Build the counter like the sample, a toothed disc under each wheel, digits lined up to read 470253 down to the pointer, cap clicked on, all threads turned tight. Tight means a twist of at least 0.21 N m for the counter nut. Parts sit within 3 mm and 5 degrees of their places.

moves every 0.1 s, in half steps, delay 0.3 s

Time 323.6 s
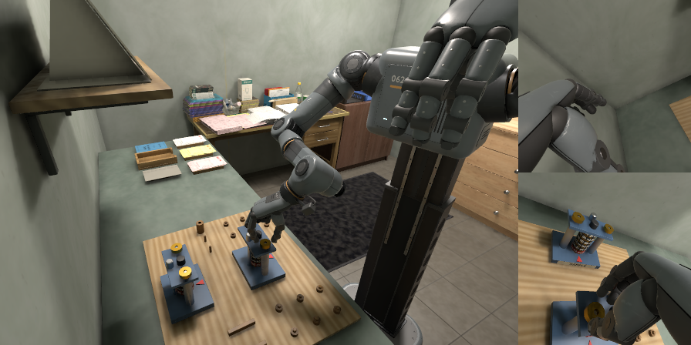C529 R504632395500600500401500515030t517523624i526570625m506570625r487540567e525589481 L547525323500600500576500565096t517513622i529394623m506393625r482393621e656477350

R496512502500416500500e466454578
R494510504498396500500e461436589
R494506502498392500500e468428582 L498498504
R494502498500392500500
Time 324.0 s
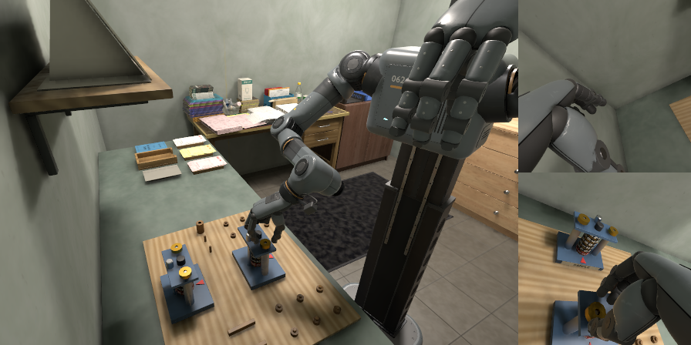C529 R504633394500600501400500502030t517523624i526570625m506570625r487540567e523588485 L547526323500600500576500565096t517513622i529394623m506393625r482393621e656477350

R496500494500392500500t499501499
R497498492498396500500
R496498494498400500500
R494498496498412500500t500502500
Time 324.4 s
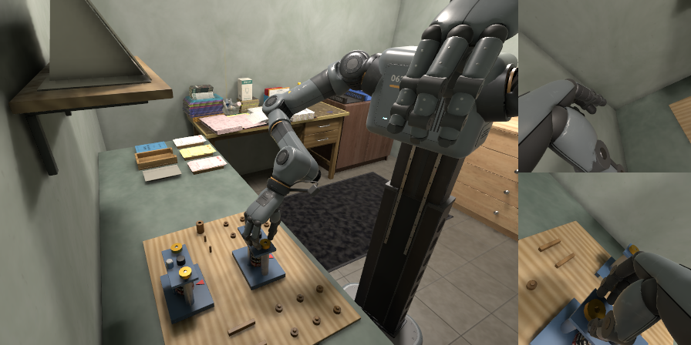C529 R503635395500600501428501431031t517522624i526570625m506570625r487540567e516573501 L546525324500600500576500565096t517513622i529394623m506393625r482393621e656477350

R494498496498426500500
R496498496500432500500
R496498494500432500500
R501498492500430500500t500499500
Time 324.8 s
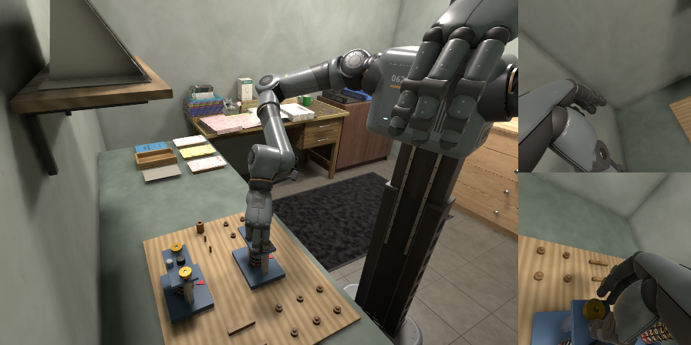C529 R502635394500600501493501400031t516522623i526570625m506570625r487540567e509557502 L546525323500600500576500565096t517513622i529394623m506393625r482393621e656477350

R503498492500426498500t500499500e498526454
R502498494500416498500
R504498494500402500500
R504498494500394500500
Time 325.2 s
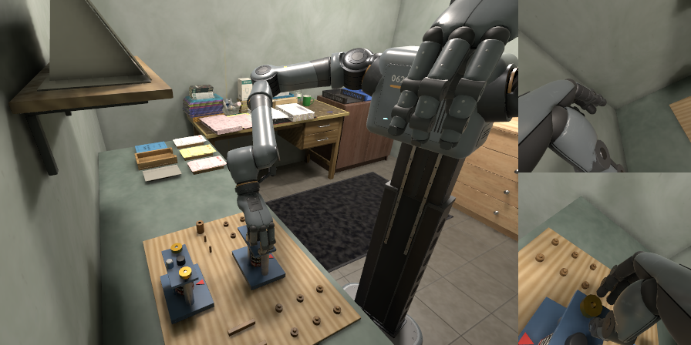C529 R501635392499600500543501410029t517524623i526570625m506570625r487540567e505550493 L546525323500600500576500565096t517513622i529394623m506393625r482393621e656477350

R506500494502392500500e512514393
R508500497502392502500
R508500499502394502500e522498401
R506502502502394502500e525494412
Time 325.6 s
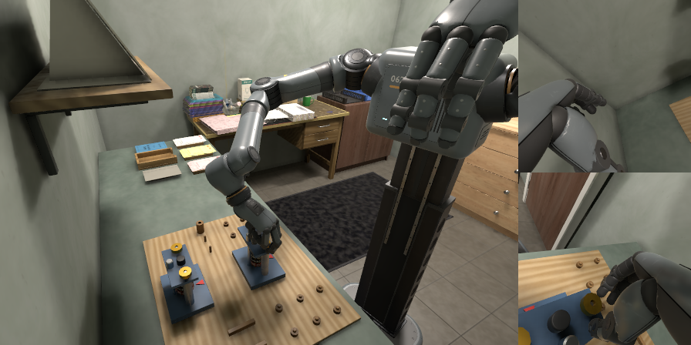C529 R502634391500600499591499459030t517523623i526570625m506570625r487540567e506557477 L546525324500600500576500565096t517513622i529394623m506393625r482393621e656477350

R504502504502392504500
R504506504502392504500
R502510504502394502500e517492459
R500510504500426502500i500496499
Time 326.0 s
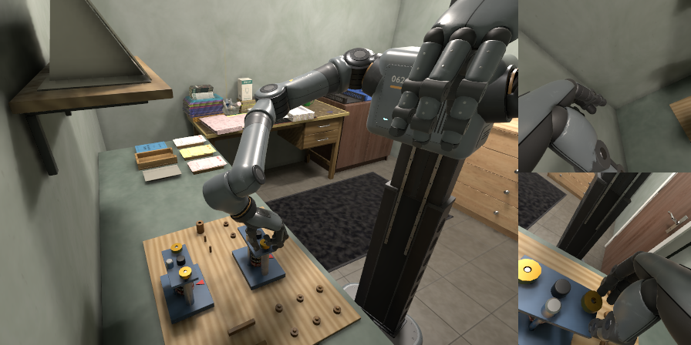C529 R505634391501600499593499537031t517523623i526571625m506570625r487540567e510558456 L547525323500600500576500565096t517513622i529394623m506393625r482393621e656477350

R496506502500468502500i500495499
Ri499494499
R496502498i499494499
Ri499493499
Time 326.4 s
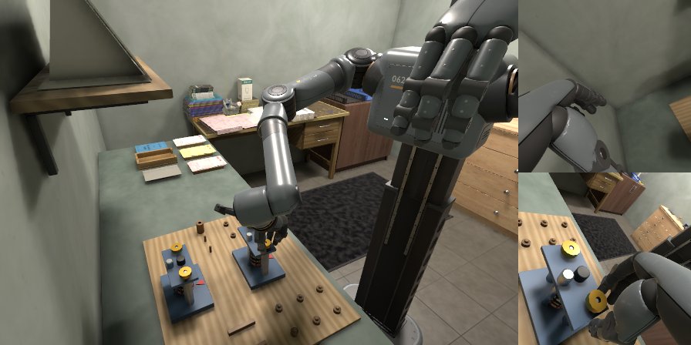C529 R506636392500600500546500589032t517523623i526574625m506570625r487540567e513556447 L547525323500600500576500565096t517513622i529394623m506393625r482393621e656477350

hold
R498498496i499493499
R498494496i499492499
R496490500
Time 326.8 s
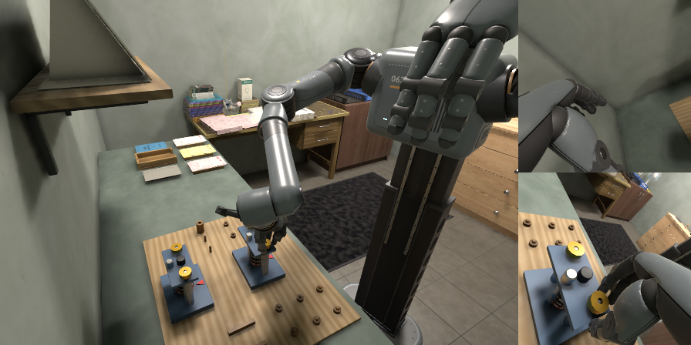C529 R506636392500600500543499590032t517523623i526573625m506570625r487540567e513556447 L546525324500600500576500565096t517513622i529394623m506393625r482393621e656477350

R493486510
R491490513i499492498
R493502510
R498508504
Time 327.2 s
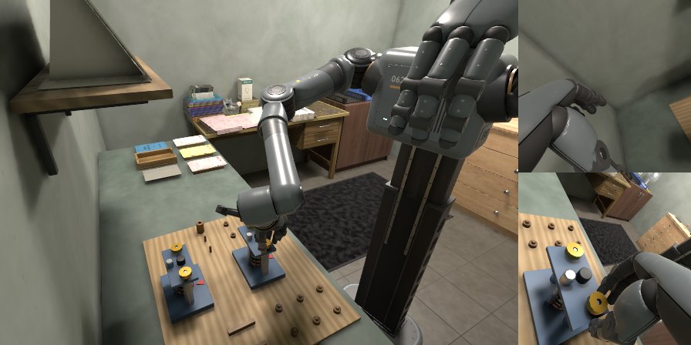C529 R506635392500600500543499590031t517523623i526572625m506570625r487540567e513556448 L546525323500600500576500565096t517513622i529394623m506393625r482393621e656477350

Ri500499500
Ri500500501
R500502498i500501501
Ri500502501
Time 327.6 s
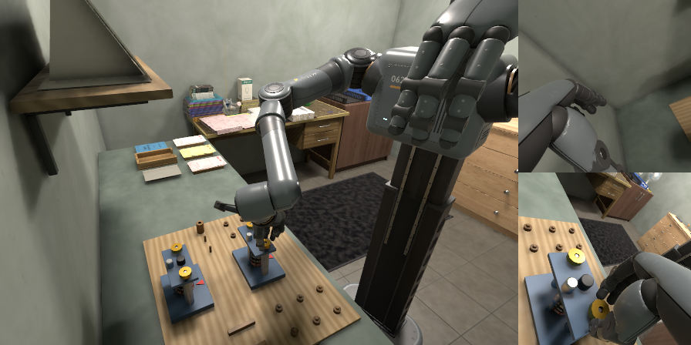C529 R504634394500600500543500590028t517523623i525565623m506570625r487540567e512556450 L546525323500600500576500565096t517513622i529394623m506393625r482393621e656477350

Ri500502500
Rt500505500i500499500m500495500
R500504500i500499500
Rt500505500i500501500m500495500
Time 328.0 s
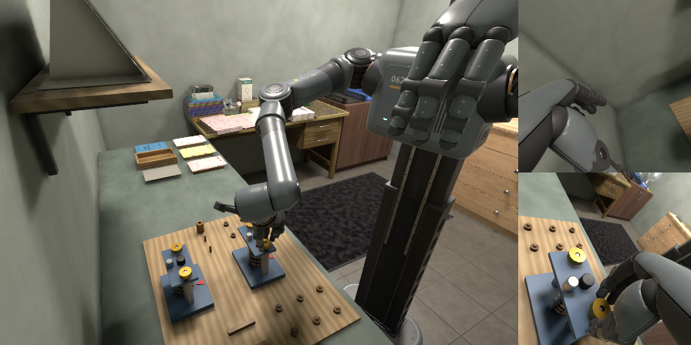C529 R504635394500600500544500590029t517523623i525567625m506570625r487540567e512556450 L546525323500600500576500565096t517513622i529394623m506393625r482393621e656477350

Rt501500500i500499500m500499500
R500502500500508500500t501505499i500497499m500498499r500500499
R500502500500522500500t501511497i500494499m500495498r500500497
R498500498500546500500t501515496i499493498m500493497
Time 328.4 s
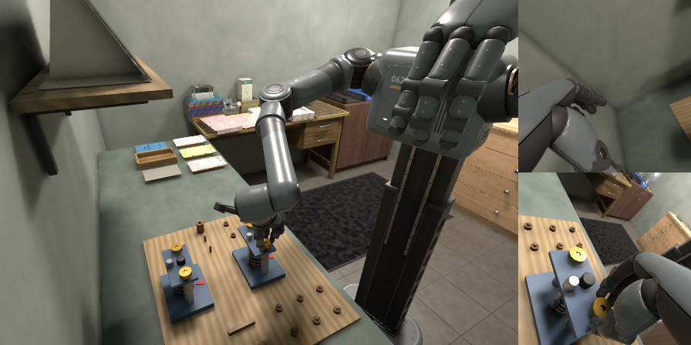C529 R504635394500600500544500590024t517526624i525568625m506566625r487540567e512556450 L547525323500600500576500565096t517513622i529394623m506393625r482393621e656477350

R494500498500580500500r500500497
R492500497500604500500i499492499m500493498r500500497e487504543
R490500497498614500500i499492498m500492497r500500497e477498560
R488500497498614500500t502511497i499491498r500500497
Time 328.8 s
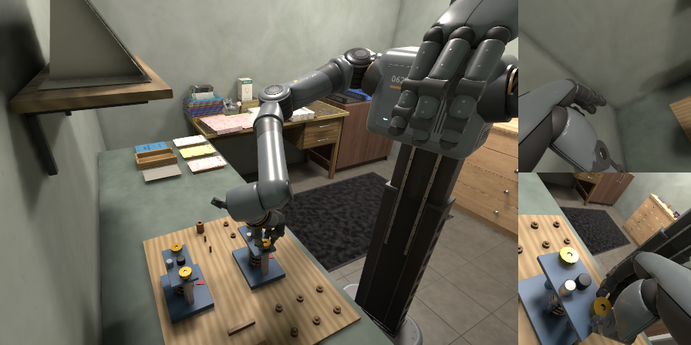C529 R504635394500600500565500576021t517529623i525567624m506566624r487540564e512557451 L546525323500600500576500565096t517513622i529394623m506393625r482393621e656477350

R486500499498614500500r500500497
R484498499498614500500e482494605
R484498501498614500500t500509498r500501497e488484609
R484498503498610500500e494476604
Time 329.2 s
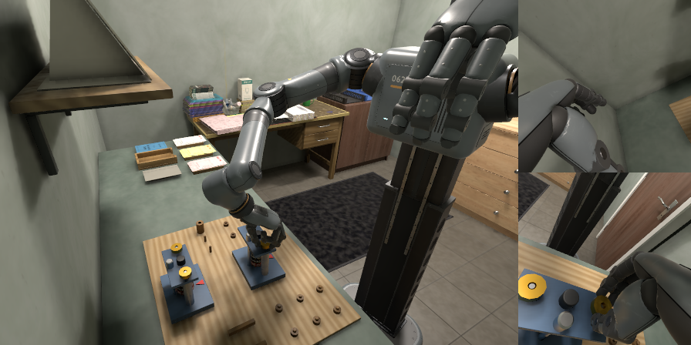C529 R503636394500600501600500502021t517530623i525569625m506567625r487541561e508558463 L547525324500600500576500565096t517513622i529394623m506393625r482393621e656477350

R485498507498602500500i499488497e499470590
R487498509498596502500r500501499
R487498511498586502500t499509497i499489497 L498500504
R491498513498574500500e512494555
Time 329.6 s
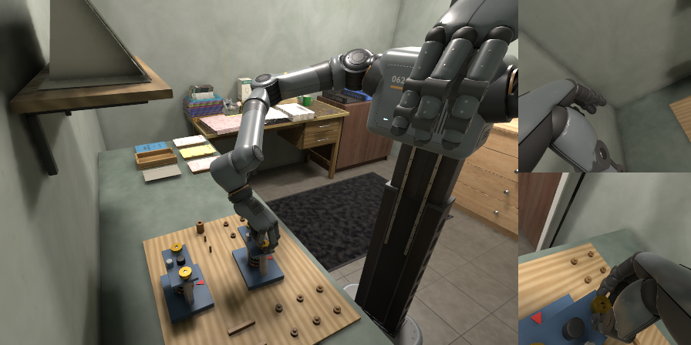C529 R502636394501600501570500428021t518531623i526569625m506567625r487541558e505555485 L547525323500600500576500565096t517513622i529394623m506393625r482393621e656477350

R491498513500568500500e524536556
R493498514500572502500e540578557 L494498506
R493496515500580502500e546588550
R491496517500588502500t499507498i499488497r500501499
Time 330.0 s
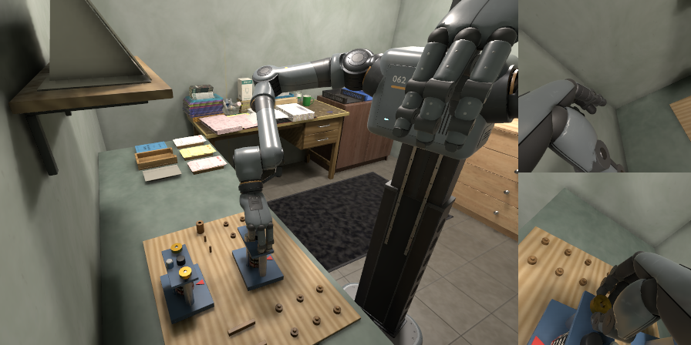C529 R502636394501600501516500401021t517532623i526570625m506567625r487542557e507551498 L547526322500600500576500565096t517513622i529394623m506393625r482393621e656477350

R493498515500598502500 L500498506
R495500516502608502500
R503500512500614502500t500503499i499485497m500497499e544586455
R510498507500614502500t502505498m500499500e542580429 L504498502
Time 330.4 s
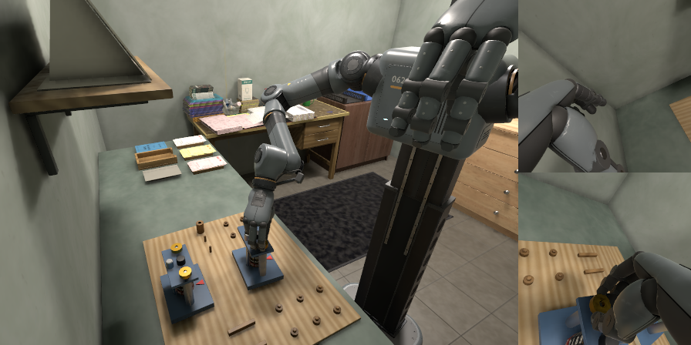C529 R502635396502600500457501410020t518532622i526572625m506566624r486543556e515568507 L547525323500600500576500565096t517513622i529394623m506393625r482393621e656477350

R512498501502614502500t502505499e543574407
R514498497502606500500m500499500e542560401 L508500497
R512500499502566500500i500495499m500497500
R510506501502524500500t502500501m500495499r500500501
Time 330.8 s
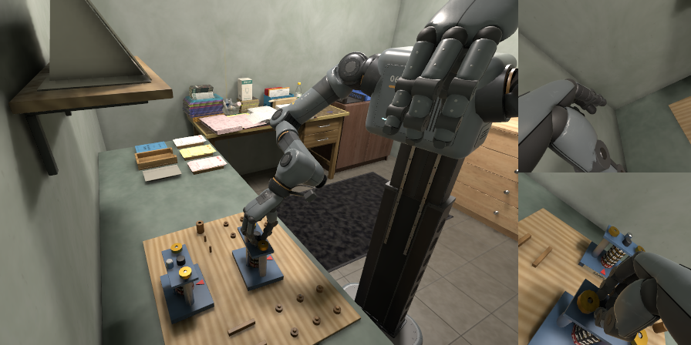C529 R501636398501600499404501473006t517539620i525564624m506559622r486543556e525587499 L546525324501600500576500565096t517513622i529394623m506393625r482393621e656477350

R508506505t503496502i500499501m500497500r500499502
Rm500497500r500499503
R508504505i500499500r500499503
R508494503t503494502i500501500m500499500r500499504 L502500500
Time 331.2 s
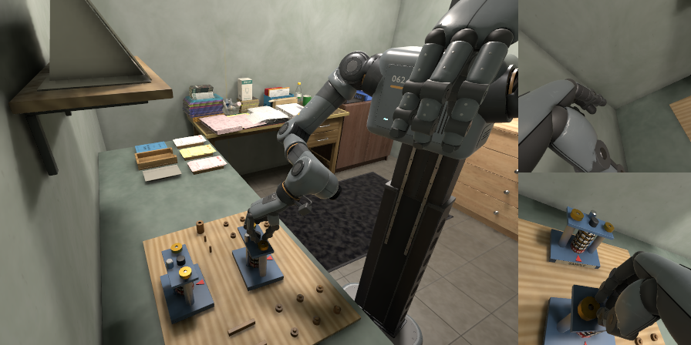C529 R502635397499600499401499513004t514540621i525560623m506562624r486543556e530594485 L547526323500600500576500565096t517513622i529394623m506393625r482393621e656477350

R506482498t503489502i501506500m500505500r500499505
R503482486t502486502i501509501m500507500r500499506 L500498502
R502490476t500489501m500508500r500499505
R501498482
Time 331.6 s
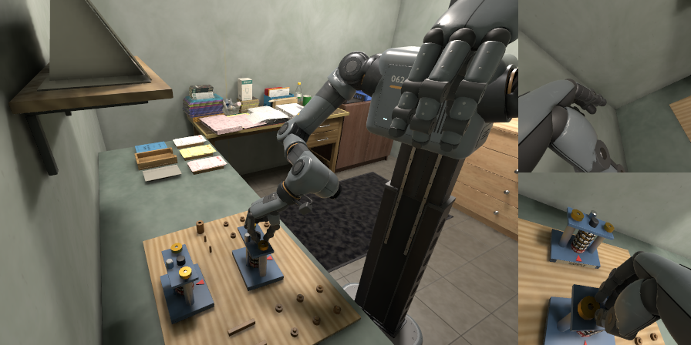C529 R503634397500600500401500512009t516536622i525561624m506562625r487542561e530594485 L547526323500600500576500565096t517513622i529394623m506393625r482393621e656477350

Rt500497500i500502500m500502500
R500500498
hold
hold
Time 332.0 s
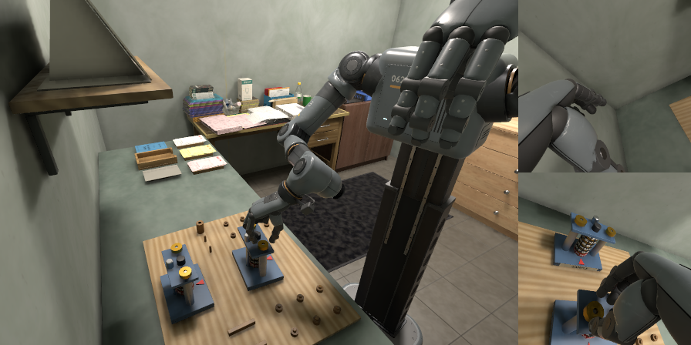C529 R503632393500600500401500513029t517524624i526570625m506570624r487540566e530594481 L546525323500600500576500565096t517513622i529394623m506393625r482393621e656477350

hold
R498500500500492500500
R496506500500452500500
R494512500500408500500e461456585
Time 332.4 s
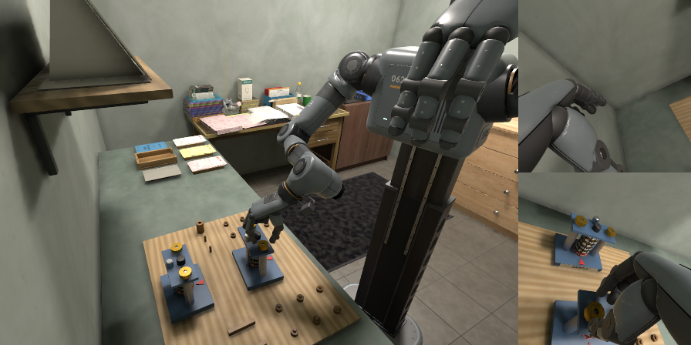C529 R503632393500600500401500513030t517523623i526570625m506570625r487540566e530594480 L546525323500600500576500565096t517513622i529394623m506393625r482393621e656477350

R494510502500386502500e455436597
R494506504500382502500e457426587
R496504500500382500500
R496500494500384500500
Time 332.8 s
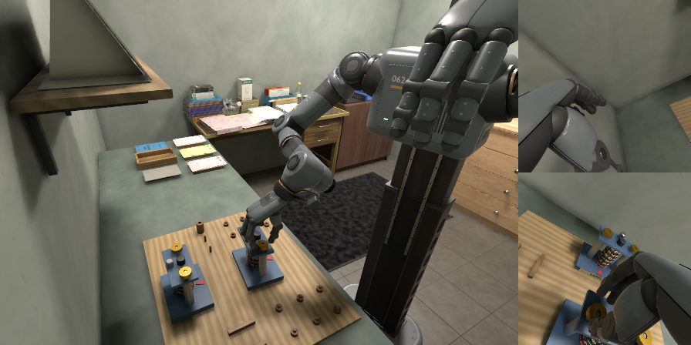C529 R502633393500600500406500467030t517523623i526570625m506570625r487540566e526590490 L547526323500600500576500565096t517513622i529394623m506393625r482393621e656477350

R497498492498398500500
R494498494498412498500
R494500496498418498500
R494500496498420500500
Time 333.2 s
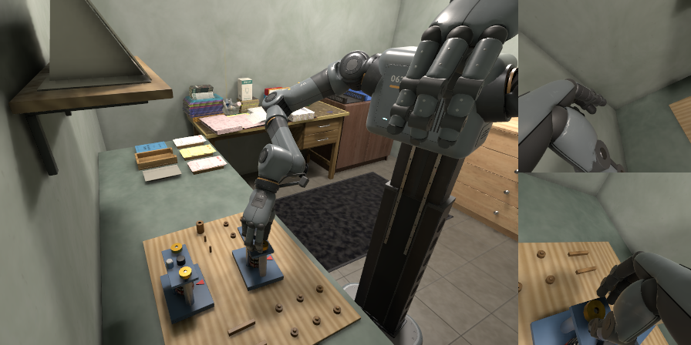C529 R501634393499600501463501407031t517523624i526570625m506570625r487540566e517573503 L546525324500600500576500565096t517513622i529394623m506393625r482393621e656477350

R496498496500422500500
R500498494500420500500
R503498492500410500500
R505498490500398500500
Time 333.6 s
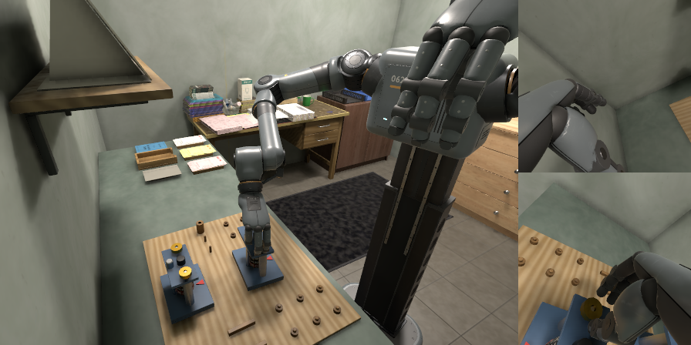C529 R500635392499600501523501403031t517523624i526570625m506570625r487540566e509559499 L546525323500600500576500565096t517513622i529394623m506393625r482393621e656477350

R507498492502390500500
R508500495502384500500
R508500495502384500500
R508500497502384500500e523492383
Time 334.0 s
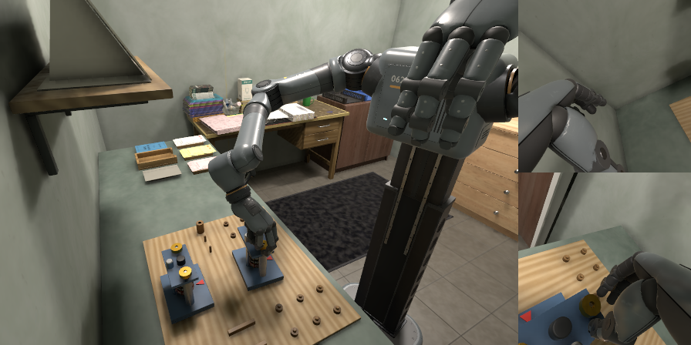C529 R501634390499600499581500441031t517523624i526570625m506570625r487540566e507560484 L546525323500600500576500565096t517513622i529394623m506393625r482393621e656477350

R508500501502382502500e526488396
R508502503502382502500e528490416
R506508506504382504500e527496440
R504510506502388502500i500498499e517490459
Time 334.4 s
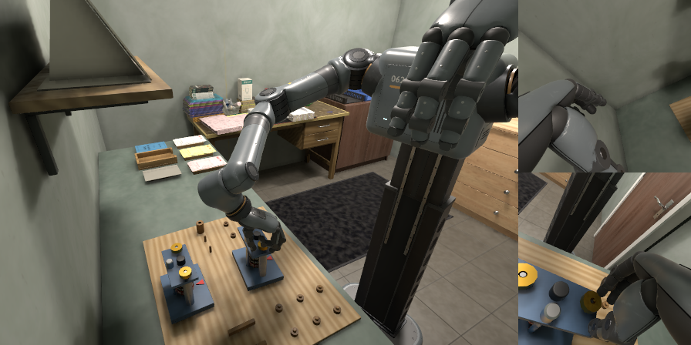C529 R503634389501600499597500524031t517523624i526571625m506570625r487540566e510561460 L546526323500600500576500565096t517513622i529394623m506393625r482393621e656477350

R500508504502428500500i500496499e508484479
R496506502500472502500i500494499
hold
Ri499493499
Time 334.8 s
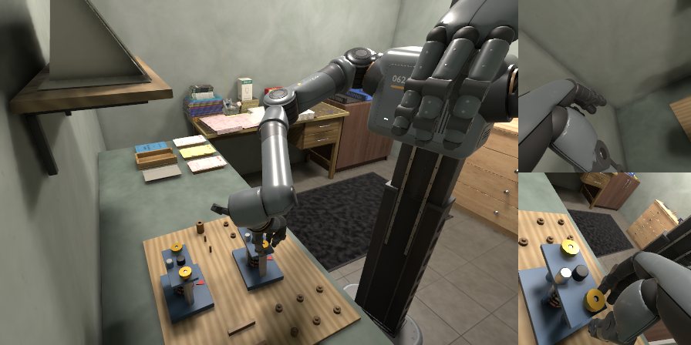C529 R505635390501600500548499588033t517523624i526574625m506570625r487540566e515559447 L547525323500600500576500565096t517513622i529394623m506393625r482393621e656477350

R498500498i499493499
R500494496i499492499
R498486498
R494486506i499491498 L500500500
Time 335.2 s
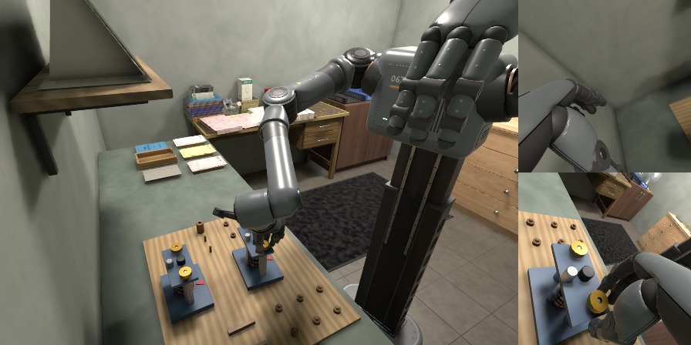C529 R504636391500600500543500590032t517523623i526573625m506570625r487540566e515558446 L546525324500600500576500565096t517513622i529394623m506393625r482393621e656477350

R489490515e487486515
R491500513e489484507
R496510506i500498500e498492502
R498510502i500503501e500498498
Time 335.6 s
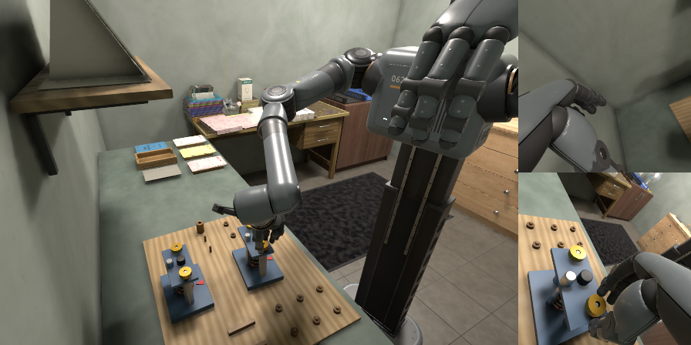C529 R504634392500600500543500590030t517523623i526569624m506570625r487540566e514557447 L546525323500600500576500565096t517513622i529394623m506393625r482393621e656477350

Ri500504501
Ri500504501
R500500500
Rt500502500i500499500m500498500
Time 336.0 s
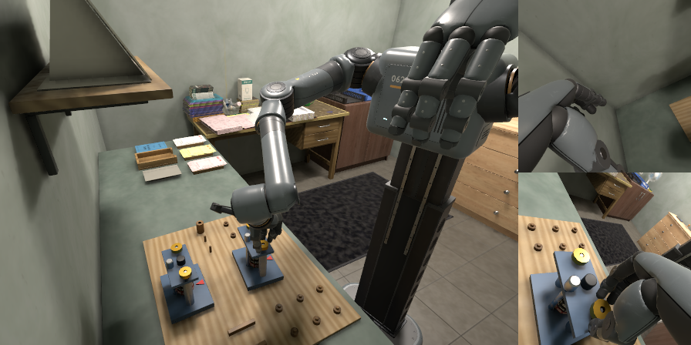C529 R502635393500600500543500590029t517523624i525567624m506570625r487540566e512555448 L547525323500600500576500565096t517513622i529394623m506393625r482393621e656477350

R502502502t500505500i500495500m500495500
Rt500505500
R502502500t500505500i500495500m500495500
R502502500500502500500t500499500i500499500m500495500
R500502500500514500500t500501500i500498500m500499500
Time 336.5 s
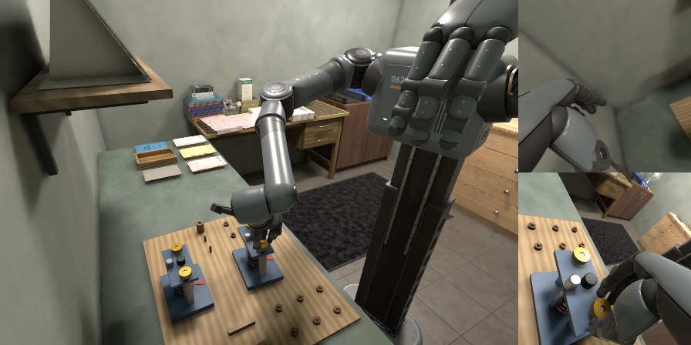C529 R503635393500600500543500590027t517525624i525568625m506568625r487540566e512555448 L547525323500600500576500565096t517513622i529394623m506393625r482393621e656477350

R498500498500532500500t500506499i500496499m500498499
R496500498500564500500t501513497i499494498m500497498r500500497
R494500496500594498500t502516496i499492498m500493497e490504525
R490500495500610498500i499492498r500500497
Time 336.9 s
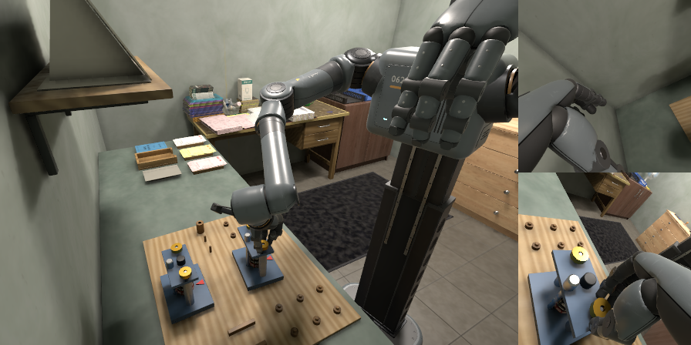C529 R503635393500600500547500588024t517525624i525566625m506564625r487540566e512555448 L547525323500600500576500565096t517513622i529394623m506393625r482393621e656477350

R490500497500614500500i499490497r500500497
R488498499498614500500t502511497m500492497r500500497e471498588
R486498499498614500500e474490600
R484498501498614502500i499488497r500500497e480484609
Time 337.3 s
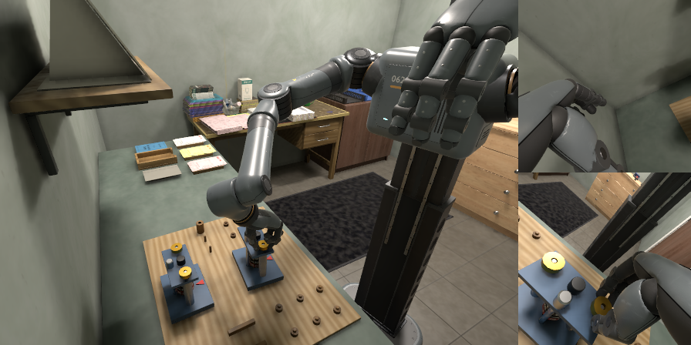C529 R502636393500600501590499543021t516529623i525567625m506566625r487540564e510557454 L547525323500600500576500565096t517513622i529394623m506393625r482393621e656477350

R482498503498612502500
R484498505498606500500t500509498i499488497m500491497r500501497
R487498509498598500500i499487497e498462582
R487498511498588502500e497446560
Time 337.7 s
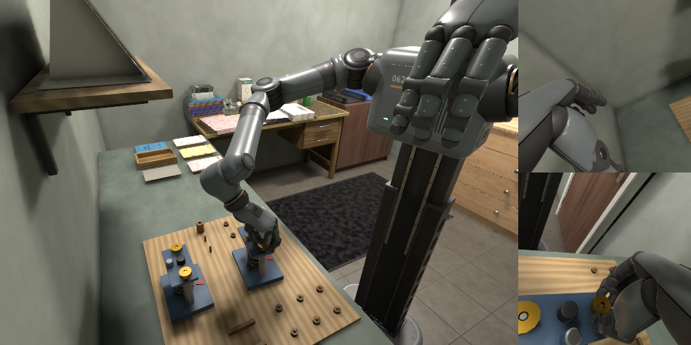C529 R502636393500600501592500461020t518530623i525569625m506566625r487540560e505555475 L547525323500600500576500565096t517513622i529394623m506393625r482393621e656477350

R489498511498574502500i499487497r500501499e499456540 L496498504
R491500511500564500500t500507498i499487497e507490543
R493500512500560500500i499486496r500501499e518536554
R495498512498566500500m500493497e531576561 L496500506
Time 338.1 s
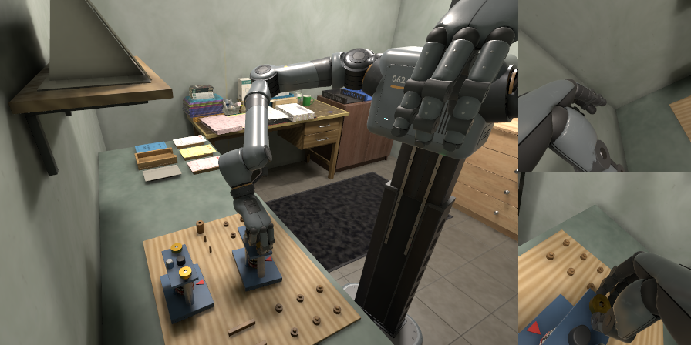C529 R500636393500600501542501409019t517532623i526570626m506565625r487541558e504548491 L547525323500600500576500565096t517513622i529394623m506393625r482393621e656477350

R495498516500574502500i499485496e542594555
R493498515500578504500i499486497
R495498516500590502500i499486497
R499498514500606502500m500496498
